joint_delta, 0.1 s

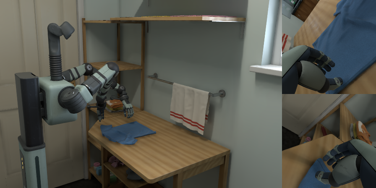R joints 120 -13 50 104 15 10 -41, 383 160 72, 1 -2 -100, 40 92 -1, 24, tips 13 21 104, 18 57 105, 3 58 105, -11 58 102. L joints 109 16 22 66 -15 -45 -82, 583 125 71, -1 1 -100, -9 100 1, 24, tips 13 -21 105, 17 -58 105, 4 -58 105, -11 -58 102. Torso joints 670. Base. Camera -394 -1494 726, 54 80 -25, 83 -56 1

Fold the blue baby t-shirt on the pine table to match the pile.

R495501496492497494495501t500500500i500500500m500500500r500500500 L489497504482500491502499t500500500i500499500m500500500r500500500 B520500501
